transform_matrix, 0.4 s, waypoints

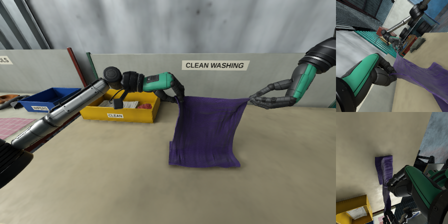R 539 -250 1082, 36 79 -49, -58 -22 -78, 0, tips 14 41 124, 23 50 126, 3 50 126, -13 47 122, -28 49 110. L 534 6 1074, 30 -61 -74, 8 78 -62, 0, tips 14 -36 125, 19 -52 126, 4 -50 126, -13 -47 122, -28 -49 110. Base. Head 6 24. Camera 172 9 1266, 82 9 -56, 10 -100 -2
right matrix: 0.728 -0.582 0.363 0.539 -0.569 -0.217 0.793 -0.250 -0.382 -0.784 -0.489 1.082; gripper: 0.000; thumb: 0.014 0.041 0.124; index: 0.023 0.050 0.126; middle: 0.003 0.050 0.126; ring: -0.013 0.047 0.122; little: -0.028 0.049 0.110
left matrix: -0.952 0.084 0.296 0.534 -0.120 0.784 -0.610 0.006 -0.283 -0.616 -0.736 1.074; gripper: 0.000; thumb: 0.014 -0.036 0.125; index: 0.019 -0.052 0.126; middle: 0.004 -0.050 0.126; ring: -0.013 -0.047 0.122; little: -0.028 -0.049 0.110
base: 0.000 0.000 0.000
head: 0.098 0.421

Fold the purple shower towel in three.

right matrix: 0.683 -0.624 0.379 0.561 -0.611 -0.204 0.765 -0.249 -0.401 -0.754 -0.520 1.042; thumb: 0.017 0.062 0.116; index: 0.020 0.037 0.120; middle: 0.004 0.045 0.123; little: -0.027 0.050 0.110
left matrix: -0.956 -0.023 0.294 0.556 -0.192 0.804 -0.563 0.006 -0.223 -0.594 -0.773 1.036; thumb: 0.017 -0.060 0.115; index: 0.019 -0.038 0.120; middle: 0.004 -0.043 0.122; ring: -0.012 -0.047 0.122
